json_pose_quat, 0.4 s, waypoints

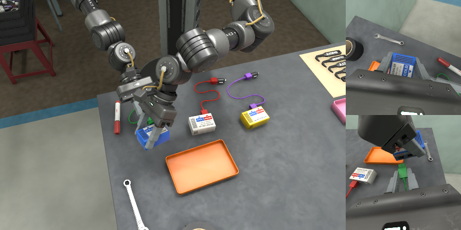R 694 239 98, 55 68 -48, 81 -57 13, 21. L 775 273 131, 64 -15 -76, -51 -82 -27, 55. Camera 1057 488 764, -51 -23 -83, -41 91 0
{"right": {"position": [0.694, 0.239, 0.098], "rotation": [0.183, -0.747, -0.427, -0.475], "gripper": 0.021}, "left": {"position": [0.775, 0.273, 0.131], "rotation": [0.033, -0.887, 0.302, -0.347], "gripper": 0.055}}

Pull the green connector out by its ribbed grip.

{"right": {"position": [0.707, 0.221, 0.066], "rotation": [0.164, -0.802, -0.358, -0.450], "gripper": 0.000}, "left": {"position": [0.766, 0.354, 0.113], "rotation": [-0.017, -0.910, 0.282, -0.304], "gripper": 0.045}}
